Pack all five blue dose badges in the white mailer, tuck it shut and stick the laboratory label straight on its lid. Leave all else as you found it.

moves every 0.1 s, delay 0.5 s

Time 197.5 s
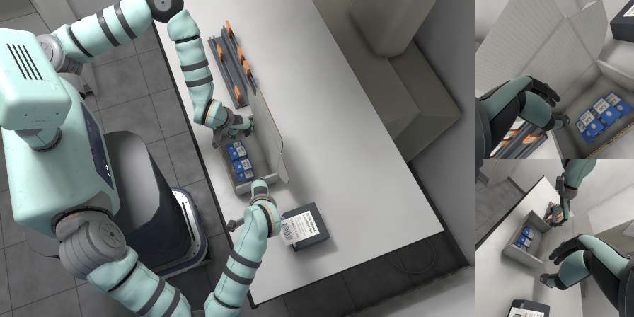C568 R514747318512599505494496600029t513519604i518560606m503561605e478729235 L500761373497600499407496465028t513481604i518440605m503441606e453667414

R491530521499494501500 L528469497
R494520515 L538483499
R497510507500500500500 L534495502e509511494
R498502502 L524502505e508511497
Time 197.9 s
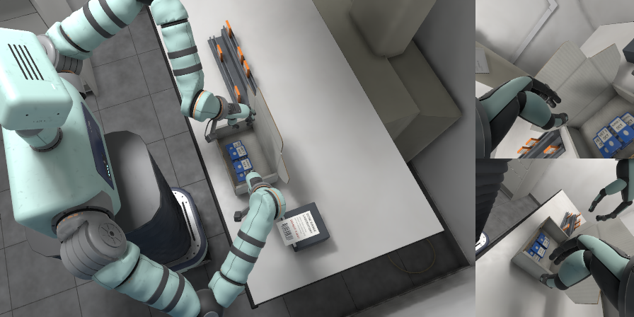C568 R509765330503600502473499596029t513519604i518561606m503561605e479737248 L502739371512599505407513465021t513477604i518444605m503443605e447651412

L511503505e505508500
hold
L498499501500500499500
hold
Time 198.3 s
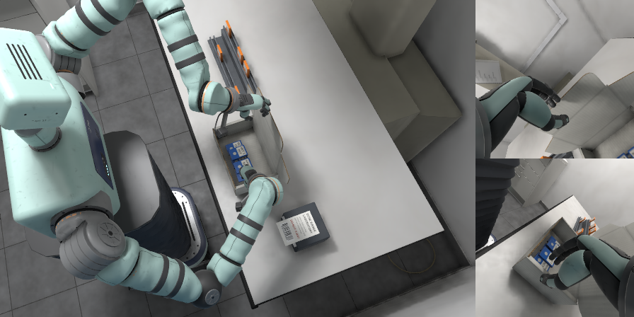C568 R505779339500600500464500593029t513519604i518561606m503561605e478743258 L513725370518598508408520465026t513480604i518441605m503442605e446647409

R499500500 L499501500
R499508500 L501508501
R499516500t500502501i500496500m500497500 L502515501t500498500i500501500m500503500
R499518501t500504501i500494500m500495500 L502518502t500496500i500503500m500505500
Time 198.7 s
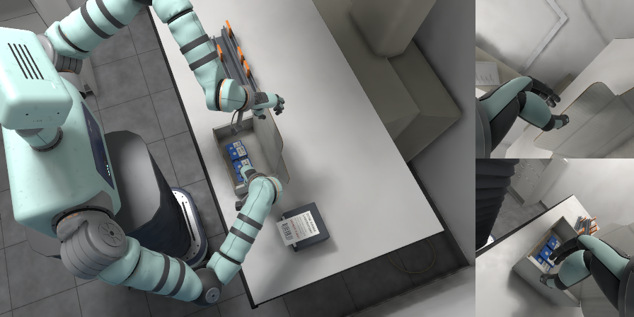C568 R505780340500600500464500593029t513519604i518561606m503561605e477744258 L520726371518598508408520465026t513480604i518441605m503442605e448650409

R499516501t500505500i500494500m500495500 L502516502m500505500
R499509500t500506500i500493500m500495500 L500509501t500497500i500503500m500505500
Rt500505500i500493500m500495500 L499502500t500497500i500503500m500505500
Rt500504500i500493500m500495500 Li500503500m500505500
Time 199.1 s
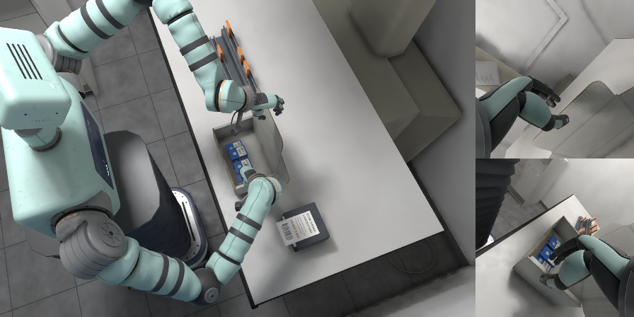C568 R505782339500600500464500593029t513519604i518561606m503561605e477744258 L521727372519598508408520465026t513480604i518441605m503442605e449651409

Rt500505500i500493500m500495500 Lt500497501i500503501m500505500
Rt500505500i500493500m500495500 Lt500497501i500504501m500505500
Rt500505500i500498499m500495500 Lt500496500i500504500m500505500
Rt500500499i500499499m500495500 Lt500494500i500507500m500505500
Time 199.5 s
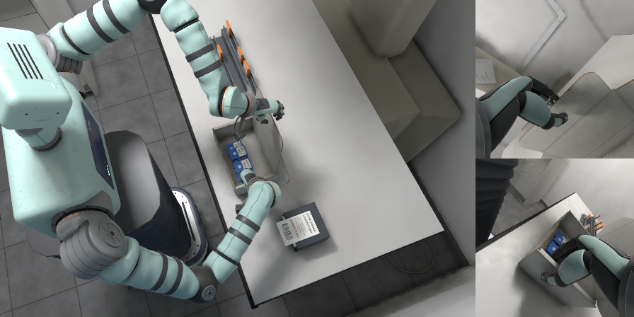C568 R505789340500600500464500593019t513523605i518554606m504555605e475747259 L522734372519598508408520465018t513476604i518444605m503447605e451656408

Rt500503499i500496498m500499499 Lt500494500i500507500m500504500
Rt500510497i499491497m500498499 Li500506500
R499499500t501518495i499488496m500498498 Lt500497499i500504499m500502499
Rt502522493i499487495m500495498 Lt500492496i500505497m500504497
